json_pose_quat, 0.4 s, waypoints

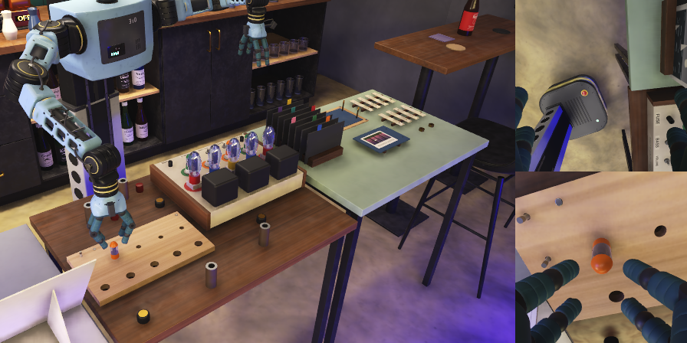R 561 -471 92, 12 -7 -99, 49 87 0, 34, tips 18 -25 131, 19 25 131, -19 25 131, -19 -25 131. L 372 399 305, 0 0 -100, 93 -37 0, 112, tips 19 66 131, 19 -66 131, -19 -66 131, -19 66 131. Base. Camera 1388 -1096 952, -45 71 -54, 82 57 7
{"right": {"position": [0.561, -0.471, 0.092], "rotation": [0.066, 0.252, 0.965, -0.017], "gripper": 0.034, "thumb": [0.018, -0.025, 0.131], "index": [0.019, 0.025, 0.131], "middle": [-0.019, 0.025, 0.131], "ring": [-0.019, -0.025, 0.131]}, "left": {"position": [0.372, 0.399, 0.305], "rotation": [0.000, -0.829, -0.559, 0.000], "gripper": 0.112, "thumb": [0.019, 0.066, 0.131], "index": [0.019, -0.066, 0.131], "middle": [-0.019, -0.066, 0.131], "ring": [-0.019, 0.066, 0.131]}, "base": [0.000, 0.000, 0.000]}

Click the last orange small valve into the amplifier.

{"right": {"position": [0.571, -0.475, 0.060], "rotation": [0.070, 0.256, 0.964, -0.017], "thumb": [0.018, -0.025, 0.130], "middle": [-0.019, 0.026, 0.131]}}
